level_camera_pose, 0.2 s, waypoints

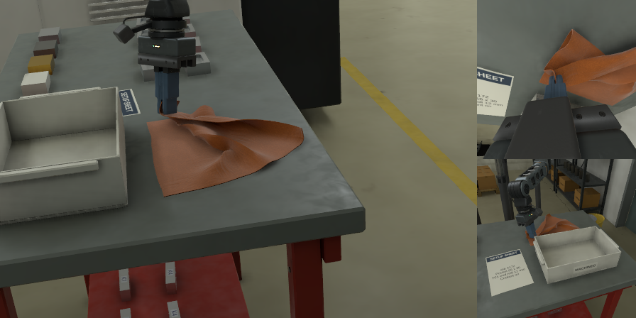R -163 451 1203, -9 98 -19, 79 -4 -61, 2. Camera 1345, -3 42 91, 100 8 0
R459613551491598481579496439002

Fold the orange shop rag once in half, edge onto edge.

R458614551488597480580497440040
